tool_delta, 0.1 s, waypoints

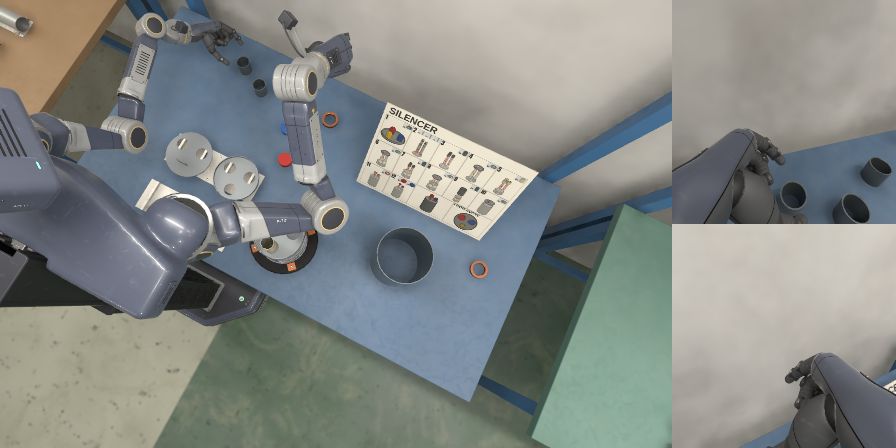R -20 858 573, -25 76 60, 92 0 38, 58, tips 15 -3 124, 15 96 126, 6 44 74, -10 40 66, -21 39 60. L -311 1165 755, 59 73 -34, -50 0 -87, 42, tips 15 -8 124, 15 -85 126, 6 -43 74, -10 -40 66, -22 -39 60. Base. Camera 1260, 1 98 18, 100 -1 0

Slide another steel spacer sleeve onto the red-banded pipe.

R500500500500500500499t500500500i499499500m500500499r500500500l499501499 L468499489502504497500t500500500i500500500m500500500r500500499l500500500 B500500500
